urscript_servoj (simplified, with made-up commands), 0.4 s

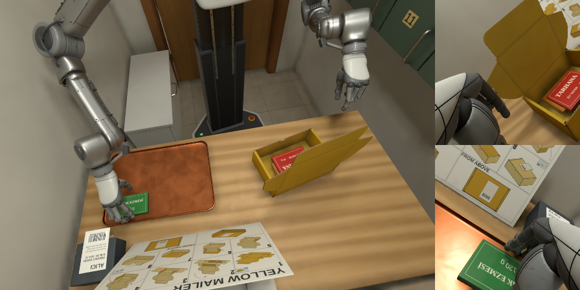R joints -6 61 -30 91 27 -24 49, 479 -550 31, 3 10 -99, 99 -16 2, 93, tips 10 -5 133, 25 103 137, 6 106 135, -12 107 131. L joints -13 25 -19 136 9 -66 14, 452 240 187, 19 -6 -98, -94 28 -20, 27, tips 14 -21 134, 16 -81 136, 6 -46 80, -11 -44 71. Torso joints 868. Base. Camera 807 -281 751, -52 11 -85, 32 94 -7
right: servoj([-0.1110, 1.0611, -0.5320, 1.5872, 0.4686, -0.4173, 0.8621])
right: rq_move(26)
right: set_thumb([0.010, -0.005, 0.133])
right: set_index([0.025, 0.103, 0.137])
right: set_middle([0.006, 0.106, 0.135])
right: set_ring([-0.012, 0.107, 0.131])
left: servoj([-0.2243, 0.4410, -0.3399, 2.3748, 0.1644, -1.1522, 0.2467])
left: rq_move(189)
left: set_thumb([0.014, -0.021, 0.134])
left: set_index([0.016, -0.081, 0.136])
left: set_middle([0.006, -0.046, 0.080])
left: set_ring([-0.011, -0.044, 0.071])
set_torso([0.868])
set_base([0.000, 0.000, 0.0000])

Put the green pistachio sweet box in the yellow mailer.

right: servoj([-0.0970, 1.0265, -0.5435, 1.5349, 0.4604, -0.3935, 0.8433])
right: rq_move(32)
right: set_thumb([0.010, 0.002, 0.134])
right: set_index([0.025, 0.109, 0.136])
right: set_middle([0.006, 0.105, 0.135])
right: set_ring([-0.012, 0.106, 0.132])
left: servoj([-0.2220, 0.4399, -0.3413, 2.3733, 0.1632, -1.1538, 0.2471])
left: set_middle([0.006, -0.047, 0.080])
set_base([0.000, 0.000, -0.0002])
